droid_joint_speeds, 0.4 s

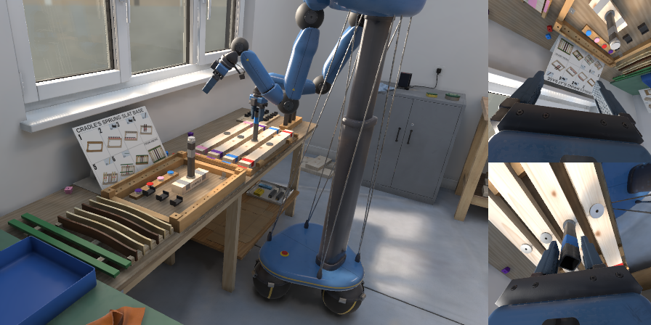R joints -39 15 84 0 -99 -48, 430 69 172, 0 0 -100, -100 5 0, 44. L joints 40 1 140 0 -106 0, 386 475 401, 44 38 -82, -65 76 0, 94. Torso joints 829. Base. Camera -824 1576 790, 60 -68 -41, -73 -68 7

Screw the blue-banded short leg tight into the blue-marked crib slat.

[0.00, 0.01, -0.01, 0.00, -0.01, -1.99, 0.54, 0.00, 0.00, 0.00, 0.00, 0.00, 0.00, 0.00, 0.000, 0.000, 0.000, 0.000]
